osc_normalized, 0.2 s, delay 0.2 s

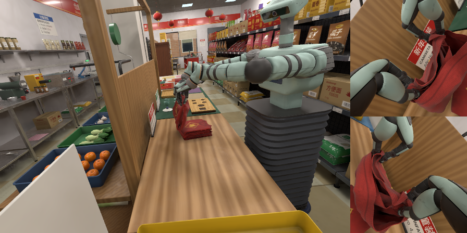R 607 -107 1053, 13 0 -99, 90 43 12, 4, tips 11 27 105, 19 42 106, 2 44 107. L 608 7 1050, 14 2 -99, -90 42 -12, 0, tips 14 -27 105, 20 -39 104, 4 -39 106. Base. Camera 711 891 1333, -6 -93 -37, -99 11 -10

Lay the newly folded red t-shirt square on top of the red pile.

[-0.003, 0.007, -0.053, 0.003, -0.012, -0.036, 1.00, 0.000, 0.000, 0.000, 0.000, 0.000, 0.000, 0.000, 0.000, 0.000, 0.014, 0.009, -0.054, -0.001, 0.001, -0.019, 1.00, 0.000, 0.000, 0.000, 0.000, 0.000, 0.000, 0.000, 0.000, 0.000, 0.000, 0.000, 0.000]
